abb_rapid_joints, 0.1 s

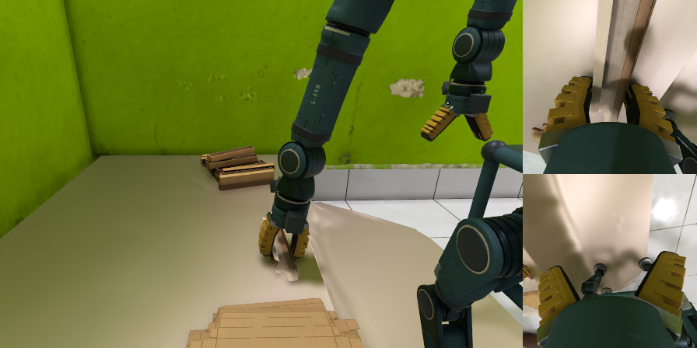R joints -28 102 -21 78 18 10 13, 463 36 220, 0 0 -100, 0 -100 0, 87. L joints 39 118 -36 41 25 7 -38, 350 432 22, -1 16 -99, 7 -98 -16, 42. Torso joints 14. Camera -209 516 410, 93 -7 -37, -7 -100 2
T_ROB_R: MoveAbsJ [-28.4,101.8,-20.7,78.4,17.8,10.2,13.1], vmax, fine, tool0;
T_ROB_R: g_MoveTo 87.0;
T_ROB_L: MoveAbsJ [38.6,117.7,-35.6,41.3,25.1,7.5,-38.1], vmax, fine, tool0;
T_ROB_L: g_MoveTo 41.7;
Set_torso [13.8];

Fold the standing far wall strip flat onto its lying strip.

T_ROB_R: MoveAbsJ [-28.5,101.8,-20.7,78.4,17.8,10.2,13.1], vmax, fine, tool0;
T_ROB_L: MoveAbsJ [36.3,118.1,-37.0,43.4,14.4,5.2,-24.5], vmax, fine, tool0;
T_ROB_L: g_MoveTo 35.7;
